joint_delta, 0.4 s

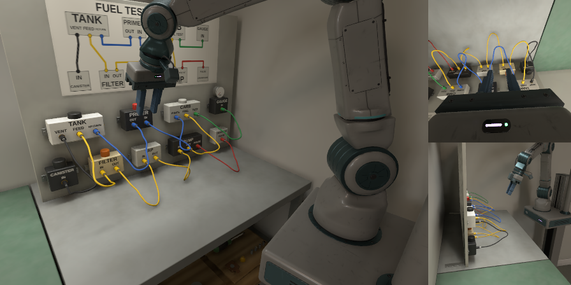R joints -34 11 -4 99 -17 53 49, 534 216 341, 38 -6 -92, 18 98 1, 28. Torso joints 598. Camera 5 610 509, 57 -73 -37, -78 -63 4

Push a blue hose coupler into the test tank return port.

done
